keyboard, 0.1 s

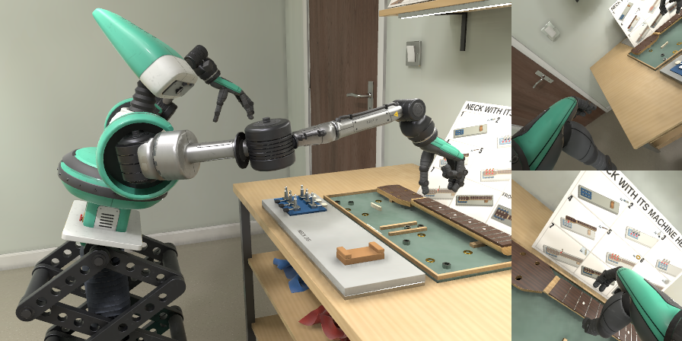R 427 340 1099, 0 100 0, 97 0 25, 58, tips 15 10 124, 23 84 125, 6 84 125, -10 40 66, -22 39 60. L -82 209 1538, 0 100 0, -97 0 -26, 96, tips 15 12 123, 21 -106 124, 4 -106 125, -13 -107 122, -28 -104 102. Base. Camera 432, -1 25 97, 100 5 0

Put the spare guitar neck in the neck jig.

-
